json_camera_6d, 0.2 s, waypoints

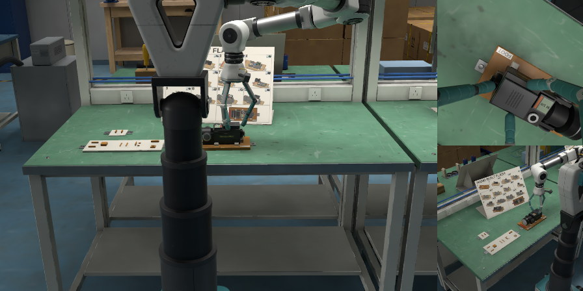R 49 -73 1663, 1 94 35, -100 0 3, 52, tips 0 -31 199, 29 17 200, -29 16 199. Base. Camera 1398, -2 -93 -35
{"arm": {"position": [0.049, -0.073, 1.663], "rotation": [-0.028, 0.351, -0.936, -1.000, -0.003, 0.029], "gripper": 0.052, "thumb": [0.000, -0.031, 0.199], "index": [0.029, 0.017, 0.200], "middle": [-0.029, 0.016, 0.199]}, "base": [0.000, 0.000, 0.000]}

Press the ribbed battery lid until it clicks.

{"arm": {"position": [0.049, -0.073, 1.663], "rotation": [-0.028, 0.351, -0.936, -1.000, -0.003, 0.029], "gripper": 0.061, "thumb": [0.000, -0.037, 0.199], "index": [0.032, 0.019, 0.200], "middle": [-0.033, 0.018, 0.199]}, "base": [0.000, 0.000, 0.000]}
